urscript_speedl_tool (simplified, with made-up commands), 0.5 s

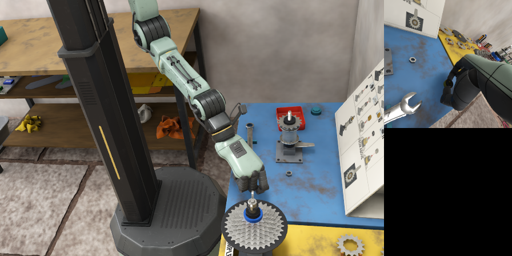R 45 838 755, 2 100 -4, 53 -4 -85, 10, tips 22 35 129, 24 75 131, 8 53 77, -14 50 68. Base. Camera 1679, -9 62 78, 99 14 0

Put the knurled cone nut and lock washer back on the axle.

speedl(in_tool([0.010, 0.006, -0.224, -0.01, 0.00, -0.09]), a=5)
rq_move(255)
set_thumb([0.000, 0.000, 0.000])
set_index([0.000, 0.000, 0.000])
set_middle([0.000, 0.000, -0.003])
set_ring([0.000, 0.003, 0.000])
set_base([0.000, 0.000, 0.000])
